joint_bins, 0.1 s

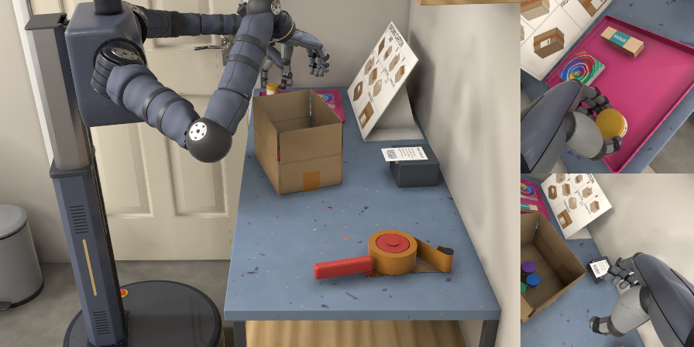R joints 66 55 -28 115 79 -94 17, 501 -248 362, 8 4 -100, 87 49 9, 60, tips 15 9 125, 21 84 125, 4 84 125, -12 85 121, -27 87 109. L joints 51 63 -53 67 97 -68 -35, 542 464 63, -25 -5 -97, -83 53 19, 39, tips 15 -20 124, 21 -74 126, 4 -73 125, -12 -67 122, -28 -69 109. Torso joints 735. Base. Camera 209 -1649 889, 11 87 -49, 99 -15 -4

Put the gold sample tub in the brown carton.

129 127 128 128 128 128 129 159 128 128 128 128 128 128 128 128 128 128 128 128 128 128 128 138 125 124 142 114 115 149 64 128 128 128 128 128 128 128 128 128 128 128 128 128 128 128 128 128 128 128
